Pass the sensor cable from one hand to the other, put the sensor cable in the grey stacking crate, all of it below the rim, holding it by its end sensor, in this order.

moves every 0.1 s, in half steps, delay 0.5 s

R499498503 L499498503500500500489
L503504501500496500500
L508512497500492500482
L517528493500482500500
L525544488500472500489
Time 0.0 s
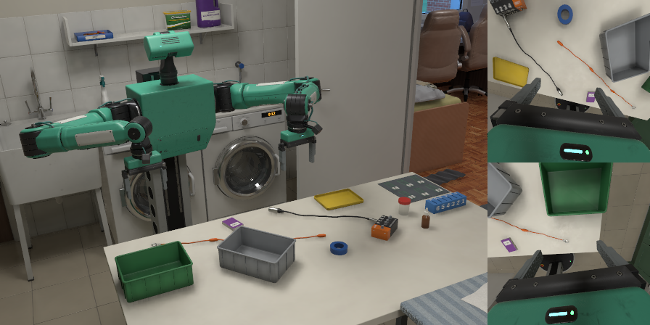C522 R413669619500600500413500450110e322627641 L539665653500600500414500450110e557622744

L532556486500464500500
L533560485500462500490
L530564484500460500500
L527566487499460498489e493526486
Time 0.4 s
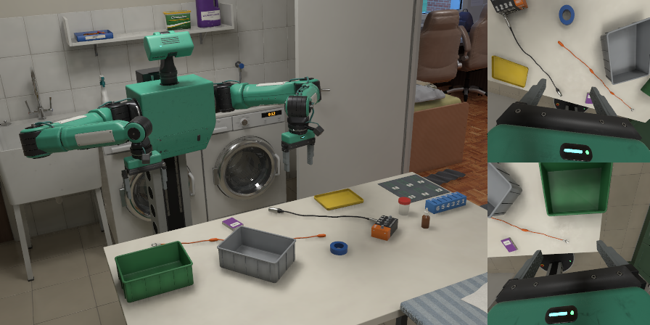C522 R413669619500600500413500450110e322627641 L540667652500600500416500446089e557623743

L525568488499460498500
L524566489497460499489
L520570491498460501500
L519570492500462500490
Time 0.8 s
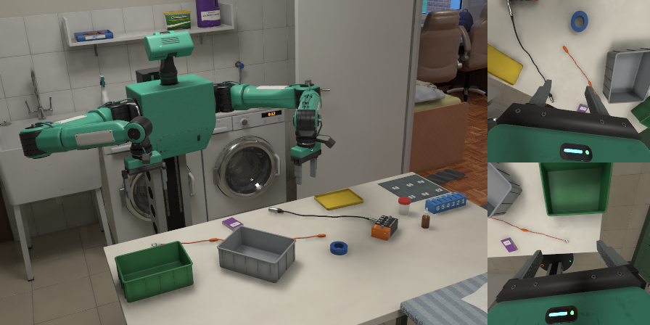C522 R413669619500600500413500450110e322627641 L546678649500600500430500429068e557628742

L517570493500462500500
L513570494499460498500
L509570496499460498500e487534485
L506568498499462498500e487528485
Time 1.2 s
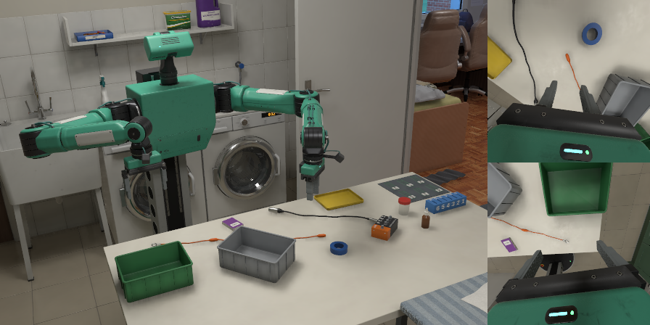C522 R413669619500600500413500450110e322627641 L552694646500600500457500410046e556634739

L503554501500470500500
L501538502500480500500
L501518502500488500500
L499506503
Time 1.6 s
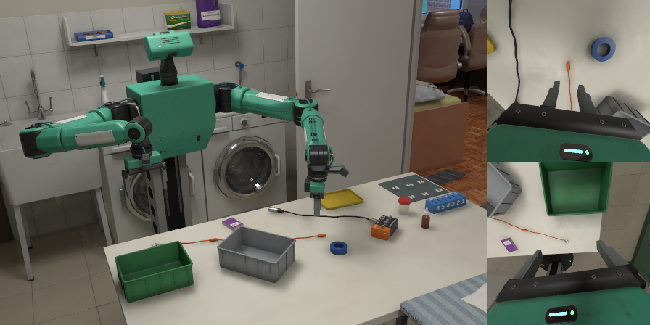C522 R413669619500600500413500450110e322627641 L555709644500600500485500401036e554642737

hold
L499498503
hold
hold
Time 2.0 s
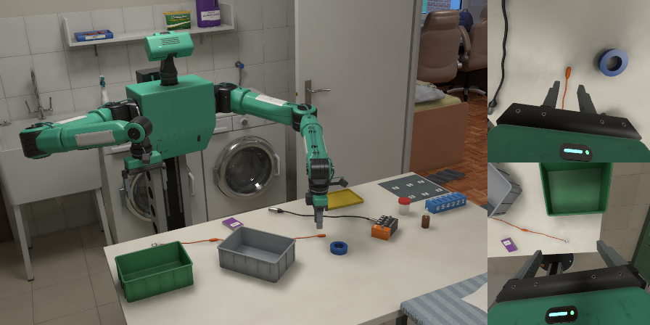C522 R413669619500600500413500450110e322627641 L556720643500600501504501400036e553647735

hold
L499496506
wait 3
L502510503
L503524505498502501500
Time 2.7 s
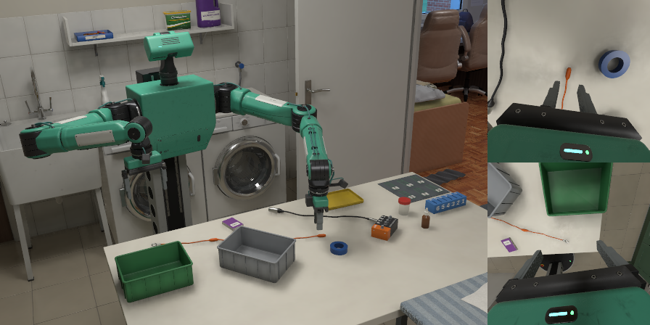C522 R413669619500600500413500450110e322627641 L556721643500600501505501400036e552648735

L503540508
L502548506499502498500
L501546504
L501534502500502500500
L499522503
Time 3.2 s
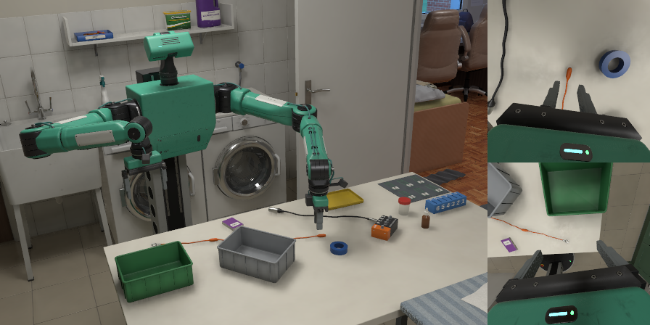C522 R413669619500600500413500450110e322627641 L556721644500600501505501400036e553648735

L499512503500502500500
hold
hold
hold
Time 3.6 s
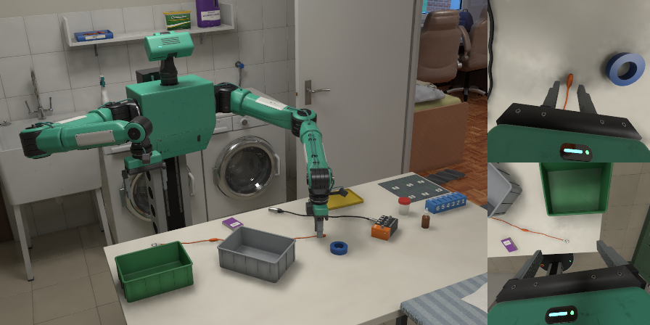C522 R413669619500600500413500450110e322627641 L557730644500600500504500400036e552653735

hold
L495502503
L492498503500500500464
L492496503
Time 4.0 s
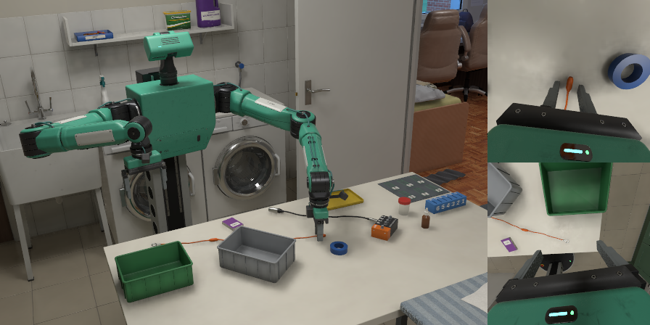C522 R413669619500600500413500450110e322627641 L557733644500600500503500400036e551655735

hold
hold
L499494503
R501492504 L499486503
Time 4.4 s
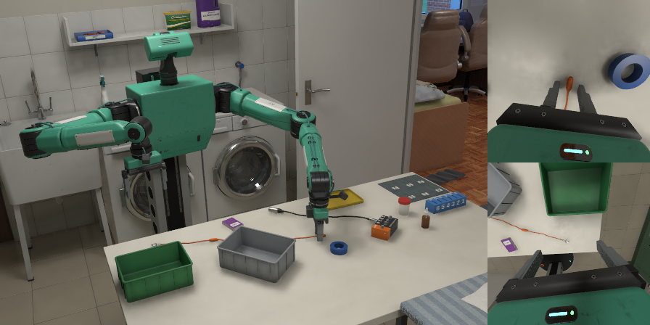C522 R413669619500600500413500450110e322627641 L557733644500600500503500400033e551655735

R501484504501500497500 L497472502
R501470504499500496500 L487450502499502503500e503474501
R500458507500498493500 L471430500498506504500e506464501
R499446510502498492500 L450418500494510506500e510462508
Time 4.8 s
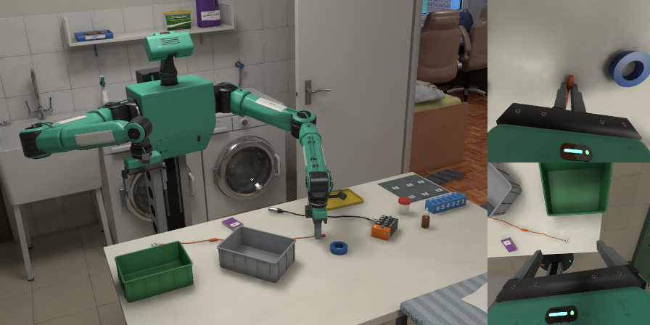C522 R413669619500600500413500450110e322627641 L556732644500600500503500400010e552655735

R498438508502498492500 L433414501493512507500
R498436508502498492500 L423416501492514510500
R498436508501498490500 L417422498492514510500
R498438508501500490500 L414426498490516509500
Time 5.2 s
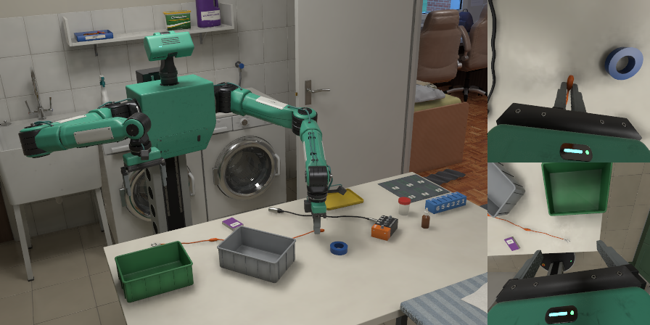C522 R413665619502600500414502450110e322626642 L554725644499600499502499400010e553652736

R498436508502500492500e504494499 L410428498490516509500e498476497
R498436508502498492500e502478503 L408430499490516509500e496474493
R498436508501498490500 L408432499490516509500e494482487
R497436507501498490500e499484503 L408432499488518511500e491484487
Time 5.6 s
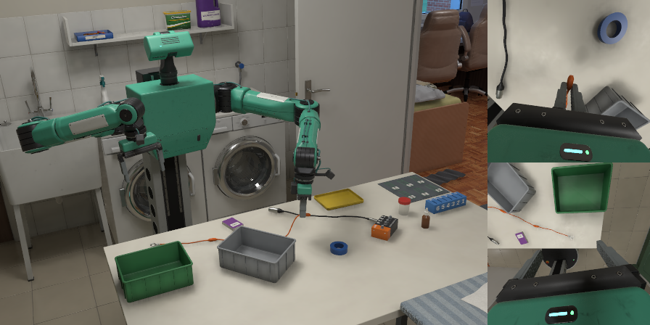C522 R413653621509600501415508448110e320623643 L540708643494600494493494400010e555644739

R496436508502498492500e504484502 L405434499486518512500e492484484
R498436508502498492500 L404434497485518510500
R498436508501500490500 L405436499485518510500
R497436509501500490500 L405434499485518510500
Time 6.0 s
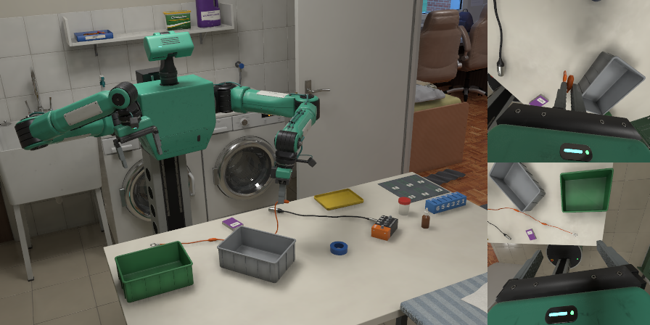C522 R412641622514599502416513448110e319620644 L523695643487599488483486402010e556639739

R497436509501498490500 L405434499484518508500
R497436509501498490500 L407432498481520508500e478480474
R496436508501498490493e508480502 L408432499481520508500
R496434508501498490500e508476502 L408432499482518510500
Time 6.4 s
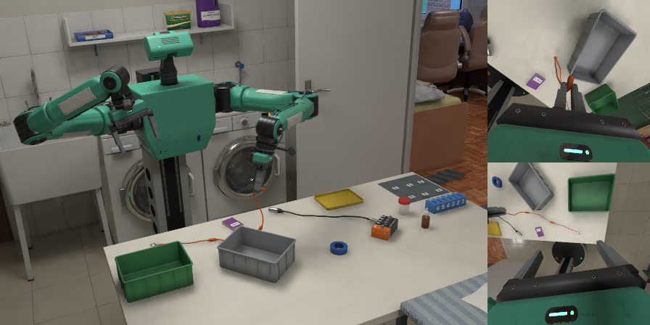C522 R412626623522597503418521447110e319616645 L501679642478595480471474408010e554635736

R498434508501498490491e510474501 L408428499482518510500
R497436509502500492500 L411430500481518508500
R497436509502500492488 L412426499480518506500
R497436509501498490500 L414424498478516507500
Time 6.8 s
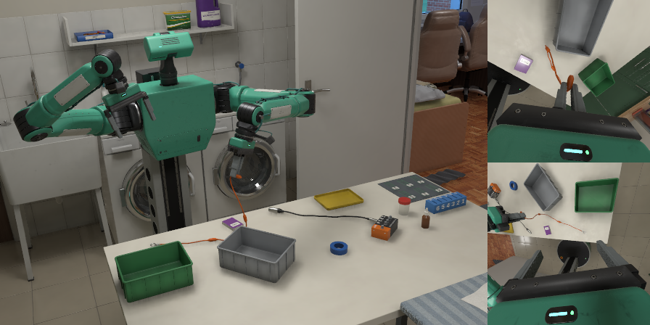C522 R411615624529596504420526446110e320613645 L483667641470592473462463415010e550631732

R496434508501498490488 L415420499478516507500
R496434508501498490500 L418418500478516507500
R498434508501498490488e511468509 L421416500479516505500
R498436508501500490500e508464512 L426412501479516505500
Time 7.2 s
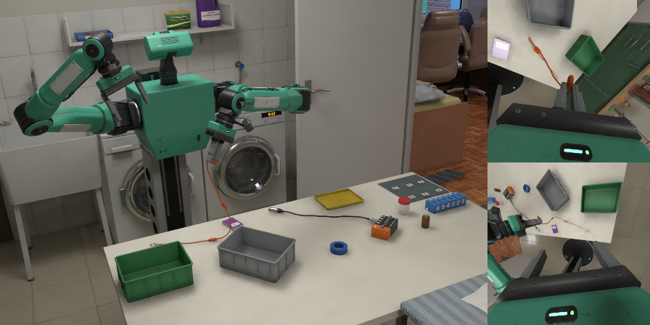C522 R409600625536593506423533446084e321608646 L462651640460585466453449428010e545626726

R498434511499500491490 L429408502479514505500
R498434511499498491500e514470507 L436402502477514506500
R499436510501498490494e510462515 L441402501479512505500
R498434508501498490500e510466515 L450398500479512505500
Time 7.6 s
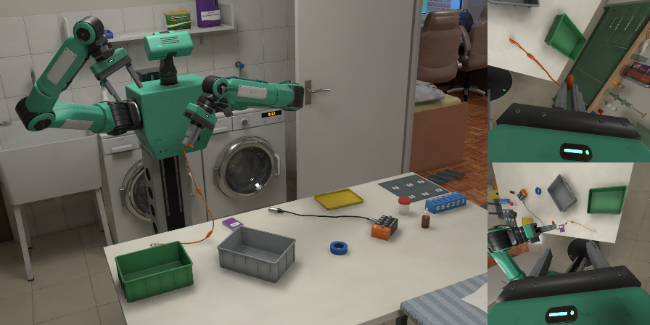C522 R408586626542590507426539445060e323604647 L444635639452577459448437443010e538621720

R497434509501498490500e517468510 L453394502478512503500
R499434510501500490500 L462390501478512503500
R502434511501500490500 L469388501481510503500e462454497
R503434512501498490500 L479386502481508503500
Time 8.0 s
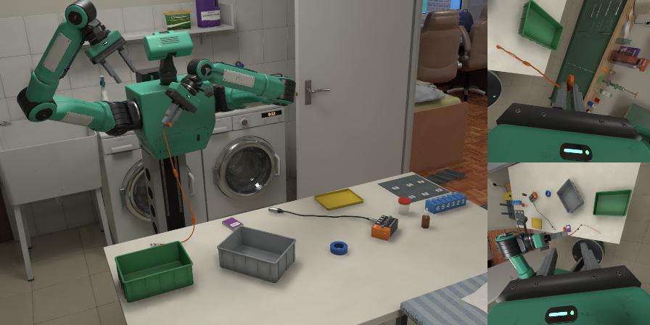C522 R408573628548587508430544444042e325597649 L429615638445569453444428459010e529614715

R506434513501498490497 L485384503481508503500
R513438513499500491500 L491388504482508502500
R522448514499500491500 L493392504484508501500
R529476514499500491500 L496406505487506502500e468460507
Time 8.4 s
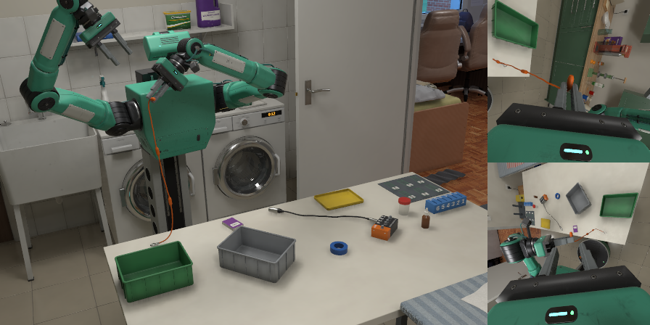C522 R407559629555583509433550444042e328589652 L420593638440561448443422475010e521605713

R529500512500500493500 L499424503488504501500
R523510509 L499448503491502501500
R513508505501498497500 L499468503
R508504504 L502484503
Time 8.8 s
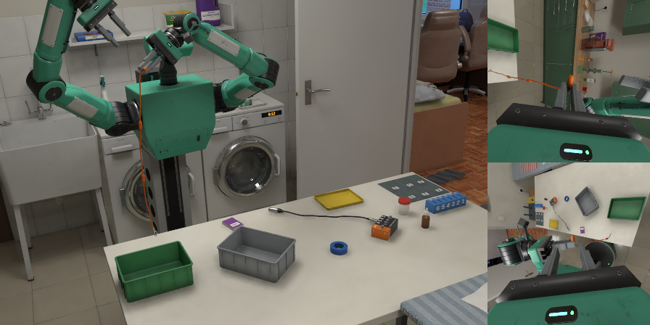C522 R409546631560579509437554444039e334582654 L417570638436553445443419488010e513595713

R503500505 L502494503498500501500
hold
L502498506
hold
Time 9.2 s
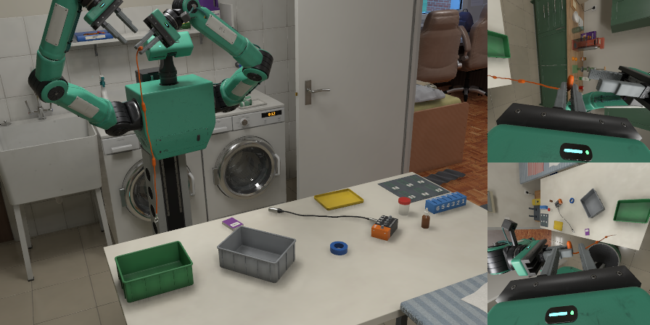C522 R414546632563577510440557444039e336582653 L416556638434549443443418496010e508588715

L501498504
R502498506
R501496509
hold
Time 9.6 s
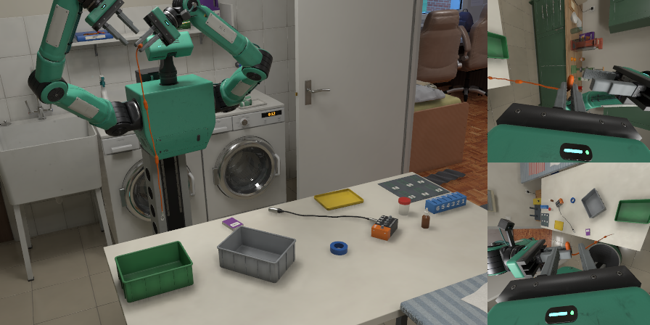C522 R414547632564577510441557443039e336583653 L416555638434548443443418496010e507587715

hold
hold
hold
hold
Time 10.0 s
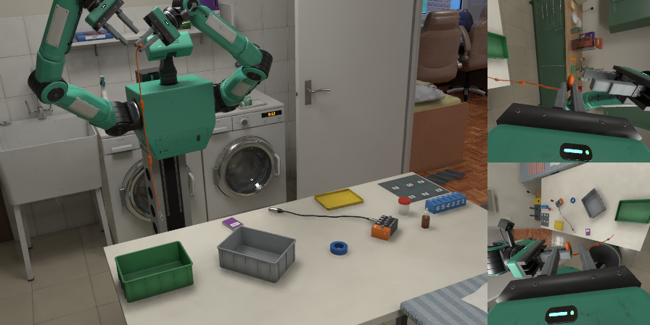C522 R414547632564576510440557443039e336583653 L416555638434548443443418496010e507587715

hold
hold
hold
hold
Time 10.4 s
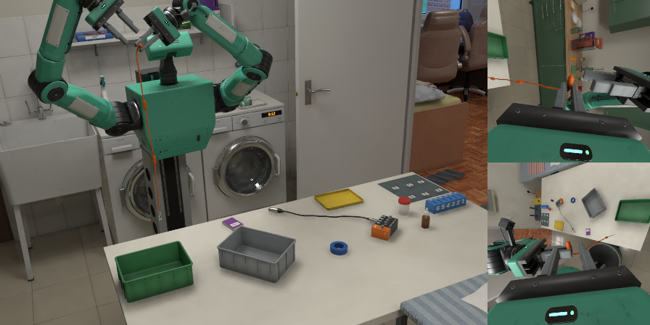C522 R414546633564576510441557443039e335583653 L416555638434548443443418496010e507587715

hold
hold
hold
hold
